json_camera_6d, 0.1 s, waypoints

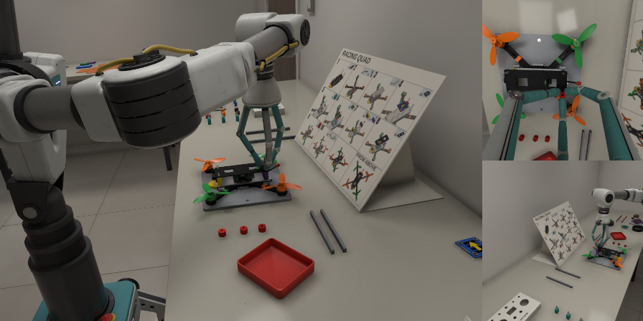R 57 7 841, 8 90 43, 93 9 -36, 10, tips 0 -11 199, 10 5 199, -10 6 199. Base. Camera 428, -8 -90 -42
{"arm": {"position": [0.057, 0.007, 0.841], "rotation": [0.361, -0.425, 0.830, 0.929, 0.085, -0.360], "gripper": 0.010, "thumb": [0.000, -0.011, 0.199], "index": [0.010, 0.005, 0.199], "middle": [-0.010, 0.006, 0.199]}, "base": [0.000, 0.000, 0.000]}

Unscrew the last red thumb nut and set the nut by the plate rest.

{"arm": {"position": [0.057, 0.003, 0.839], "rotation": [-0.492, -0.337, 0.803, 0.867, -0.275, 0.416], "gripper": 0.000, "thumb": [0.000, -0.004, 0.196], "index": [-0.002, -0.002, 0.194], "middle": [0.001, -0.002, 0.195]}, "base": [0.000, 0.000, 0.000]}
